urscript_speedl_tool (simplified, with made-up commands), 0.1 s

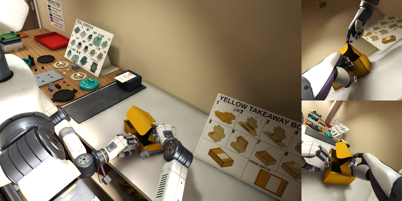R 74 662 641, -9 87 48, -14 -49 86, 0, tips 33 78 94, 30 112 120, 5 40 64, -10 38 59, -22 38 55. L -24 737 659, 63 59 51, -46 81 -37, 20, tips 15 -29 124, 21 -64 126, 4 -65 126, -13 -65 122, -28 -67 109. Base. Camera 1575, 4 59 81, 100 -6 0

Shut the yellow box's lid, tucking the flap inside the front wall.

right: speedl(in_tool([0.000, 0.000, 0.000, 0.00, 0.00, 0.00]), a=5)
right: rq_move(254)
right: set_thumb([0.000, 0.000, 0.000])
right: set_index([-0.006, -0.017, 0.000])
right: set_middle([0.000, 0.000, 0.000])
right: set_ring([0.000, 0.000, 0.000])
right: set_little([0.000, 0.000, 0.000])
left: speedl(in_tool([-0.004, -0.010, -0.020, 0.00, 0.00, 0.00]), a=5)
left: rq_move(202)
left: set_thumb([0.000, 0.000, 0.000])
left: set_index([0.000, 0.000, 0.000])
left: set_middle([0.000, 0.000, 0.000])
left: set_ring([0.000, 0.000, 0.000])
left: set_little([0.000, 0.000, 0.000])
set_base([0.000, 0.000, 0.00])
